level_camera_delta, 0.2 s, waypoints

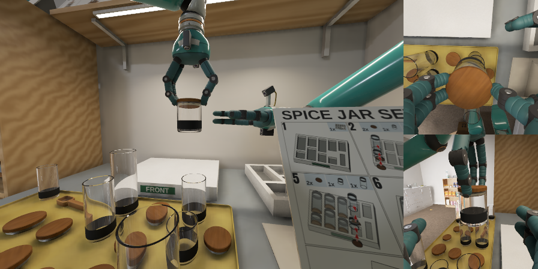R 58 -19 340, -99 -3 -14, -14 -1 99, 120, tips 0 -69 146, 12 68 147, -12 68 147. L -28 -59 333, -2 100 1, 98 3 -18, 51, tips 0 33 145, 12 -35 146, -12 -35 146. Base. Camera 236, 0 8 100, 100 0 0

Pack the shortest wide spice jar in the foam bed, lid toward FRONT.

R500500500500500500501t500500500i500500500m500500500 L533497500500500500485t500461483i500533490m500534489 B500500500
